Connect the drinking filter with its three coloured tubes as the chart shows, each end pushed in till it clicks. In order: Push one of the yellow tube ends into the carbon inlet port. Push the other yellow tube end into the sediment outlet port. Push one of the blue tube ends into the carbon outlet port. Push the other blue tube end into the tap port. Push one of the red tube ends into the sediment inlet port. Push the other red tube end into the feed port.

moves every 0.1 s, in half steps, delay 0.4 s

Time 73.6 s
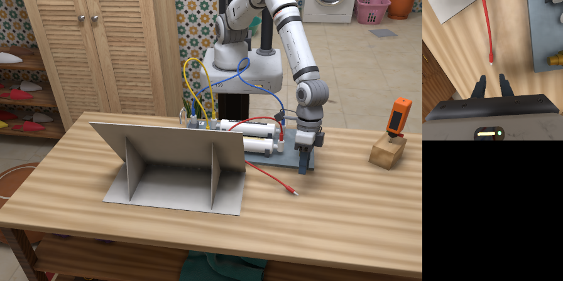C536 R565681456496596474543525587030e546570544

hold
R500500500
hold
hold
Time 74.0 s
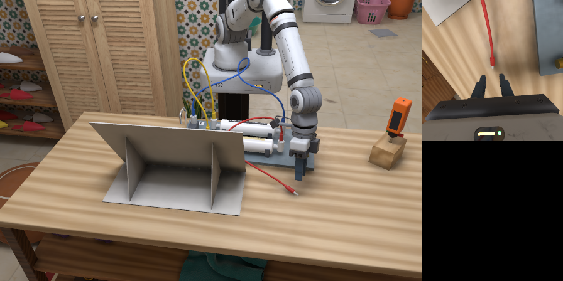C536 R563685455498596474546524585030e545572542

hold
R490518502494500500500
R480536502490502498500
R474550502492504498500
R474550500498504498500
R480542502502504500500
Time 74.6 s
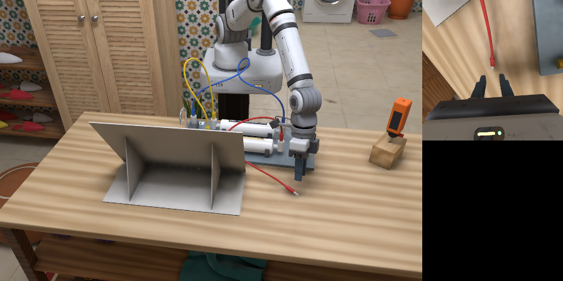C536 R563685455498596474546524585030e544572542

R486530500
R492516500
R494508500502500500500
hold
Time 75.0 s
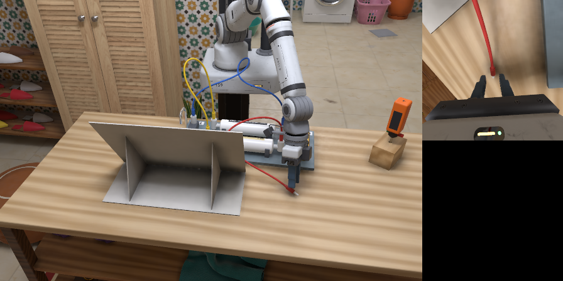C536 R559693455499595469548527583030e543575540

hold
hold
R500500500500500500470
hold
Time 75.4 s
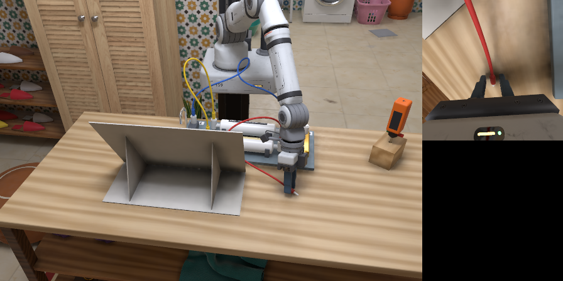C536 R557698455499596471549526583030e542577538

hold
hold
hold
hold
hold
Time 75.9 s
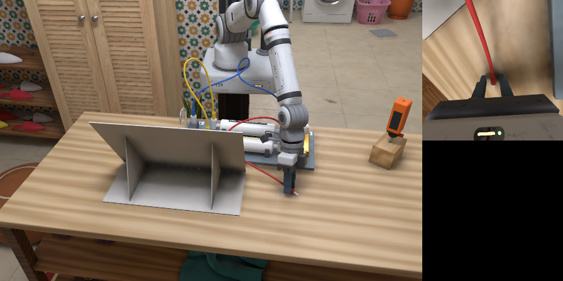C536 R556698455499596471549526583023e542578538

hold
hold
hold
hold
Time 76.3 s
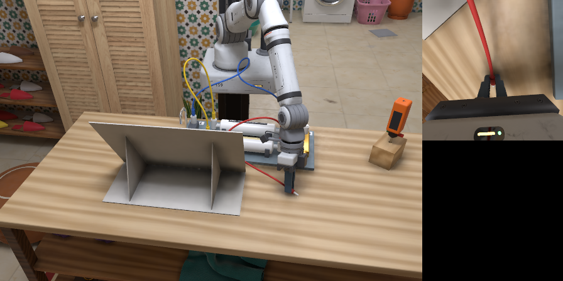C536 R556698455499596471549526583011e542578538

R510480498496500500500
R522458496494496500500
R538432506496492504500
R546420520500486510500
R548418540506484516500
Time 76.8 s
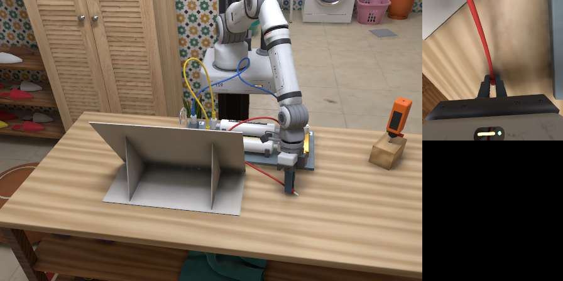C536 R556698455499596471549526583011e542578538

R546426558512482524500
R538440570514482528500
R534450576516482530500
R528460578516482530500
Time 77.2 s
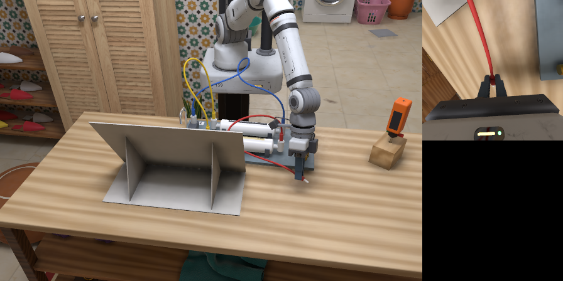C536 R564684457497595469542530586011e545571543

R524464576514484532500
R520472576512484534500
R518474574512484534500
R516480574512486534500
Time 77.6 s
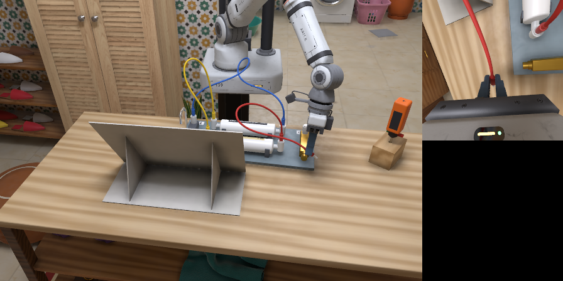C536 R572672471482596477525527593011e552562552

R516482570510486534500
R514488568510486534500
R510490564508486534500
R508494562508486534500
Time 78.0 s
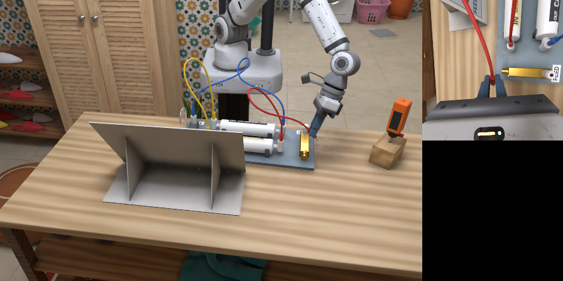C536 R576667486463591482508523597011e559558560

R508496558506486534500
R508498554506486536500
R506500552504486536500
R502506548504488536500
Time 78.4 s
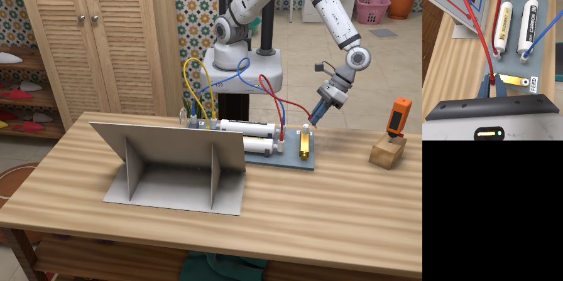C536 R579664500444581482494517598011e566558566

R500510544502488534500
R500512534502490532500
R500514528502490528500
R498516520502494520500
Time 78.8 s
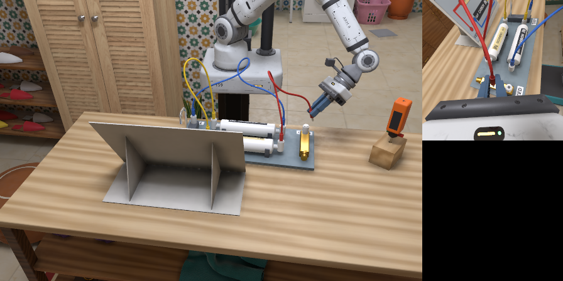C536 R580664511428566478480510597011e574560570

R496518514502496514500
R498516508
R500510506502500504500
hold
